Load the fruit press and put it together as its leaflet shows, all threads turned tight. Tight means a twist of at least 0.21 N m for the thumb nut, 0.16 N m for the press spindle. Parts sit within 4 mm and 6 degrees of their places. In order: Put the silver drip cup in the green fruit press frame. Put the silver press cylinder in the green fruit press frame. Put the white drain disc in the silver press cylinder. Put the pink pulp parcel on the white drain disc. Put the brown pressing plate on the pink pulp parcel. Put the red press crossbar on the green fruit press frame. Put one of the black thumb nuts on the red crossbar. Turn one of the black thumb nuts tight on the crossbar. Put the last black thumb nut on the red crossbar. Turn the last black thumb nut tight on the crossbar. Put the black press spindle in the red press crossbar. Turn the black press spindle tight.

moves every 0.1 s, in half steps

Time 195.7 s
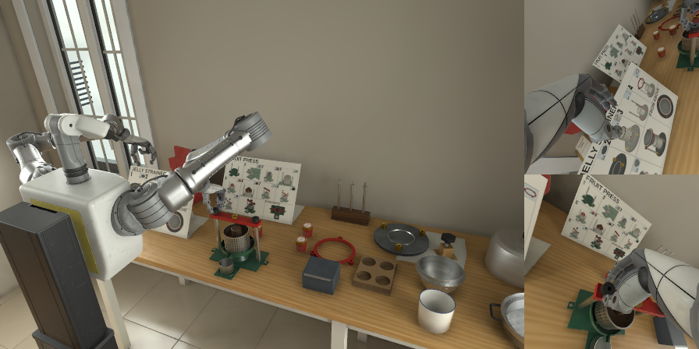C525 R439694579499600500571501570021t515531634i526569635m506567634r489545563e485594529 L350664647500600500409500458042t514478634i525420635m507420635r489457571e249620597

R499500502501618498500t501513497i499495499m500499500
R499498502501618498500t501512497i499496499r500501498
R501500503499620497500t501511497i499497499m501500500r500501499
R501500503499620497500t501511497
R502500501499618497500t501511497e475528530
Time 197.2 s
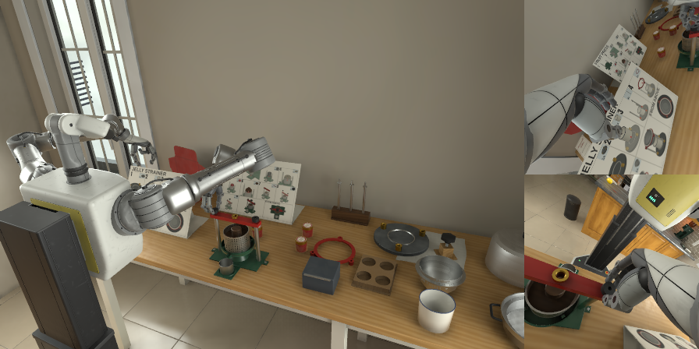C525 R438694580501600500430500428021t516532634i526571635m506568634r489547560e490617531 L350664648500600500409500458042t514478634i525420635m507420635r489457571e248620597

R505500494502620501500t501516495
R503500493502618501500t501519494i498489497m500493498
R502498495501618503500t501519494
R502500495501618503500t501519494
R501498494502614501500t501519494
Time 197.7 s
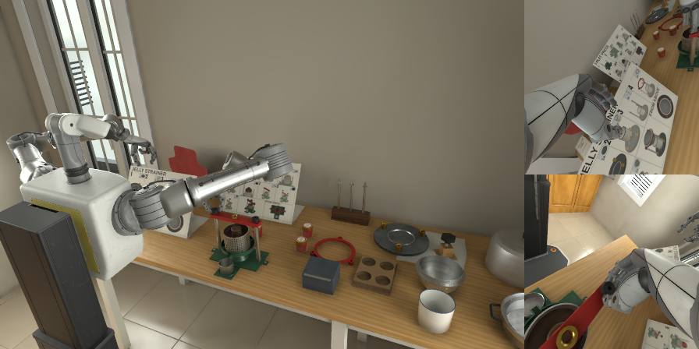C525 R439694580501600499403501524021t516532634i526571635m506568634r489547560e503613508 L350664647500600500409500458042t514478634i525420635m507420635r489457571e248620597

R501498494502606501500t501517495i499490497m500494498
R500498496501576503500t500508498i499495499m500497499
R497498497501538503500t500499500i499500500m500500499
R499498497502512501500i500501500m500501500
hold
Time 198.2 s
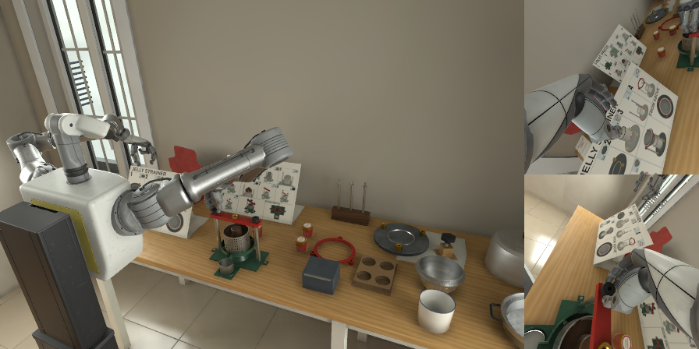C525 R439694580500600500430500571024t515530634i525571635m506569634r489547560e501600504 L350664647500600500409500458042t514478634i525420635m507420635r489457571e248620597

Rt500501500i500502500m500501501
Rt500499500i500502500m500502500
Rt499495500i500506500m500507500r500499502
Rt499494500i500505500m500508500r500498505
Ri500503500m501506500r500497507
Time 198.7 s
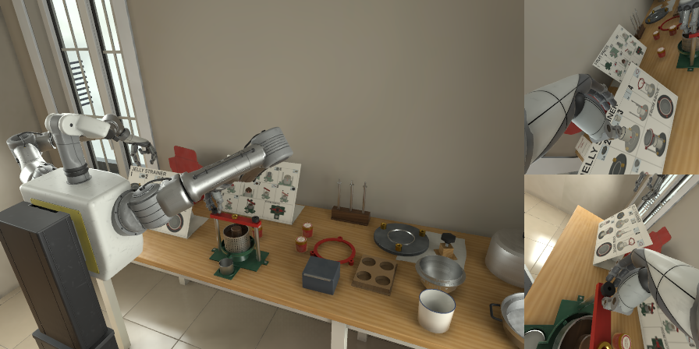C525 R439694580500600500430500571034t515526634i526577635m506575635r489545562e501600504 L350664647500600500409500458042t514478634i525420635m507420635r489457571e248620597

Rt500498500r500498507
R499500497500470500500i500499500m501500500r500499506
R499498497498430499500
R502498496500400500500e508586530
R501496498500386500500
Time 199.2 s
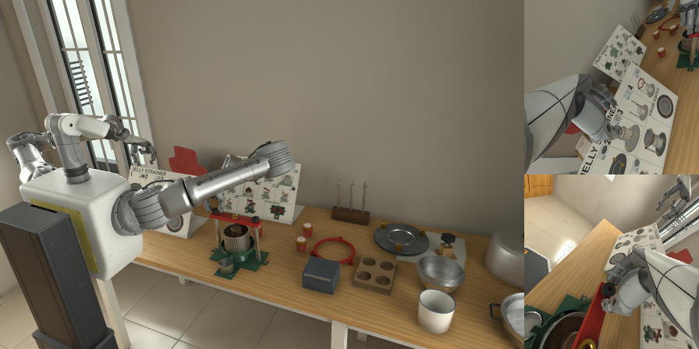C525 R439694580501600500407501537037t514524634i526577635m507577635r489543571e504611505 L350664647500600500409500458042t514478634i525420635m507420635r489457571e248620597

R498496499499382502500
R496496498499380502500
R496498498498380499500
R498498499499380497500e437506601
R498496499499380497500
